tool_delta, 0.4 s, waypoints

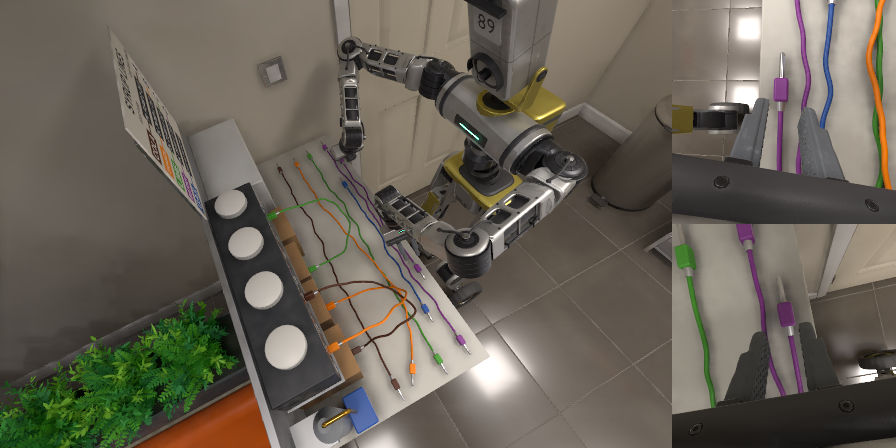R -80 908 859, -23 86 45, 90 1 44, 27. L 126 906 427, 32 84 -43, -94 21 -28, 27. Base. Camera 1821, -10 85 52, 99 12 0

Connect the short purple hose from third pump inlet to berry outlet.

R499503552498500501496 L497497552500499499497 B500500500
